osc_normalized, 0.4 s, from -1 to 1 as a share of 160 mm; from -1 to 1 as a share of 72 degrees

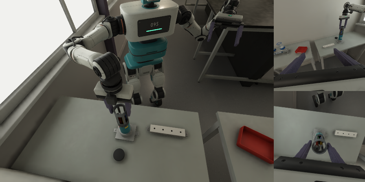R 555 -312 1009, 0 0 -100, 47 88 0, 68. L 352 331 1113, 70 -57 -42, -62 -78 2, 128. Base. Camera 842 -303 1487, -61 15 -78, 29 96 -4

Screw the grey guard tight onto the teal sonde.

[0.001, 0.000, 0.001, 0.002, 0.000, 0.465, 0.15, 0.000, 0.000, 0.000, 0.000, 0.000, 0.000, -1.00, 0.000, 0.000, 0.000]
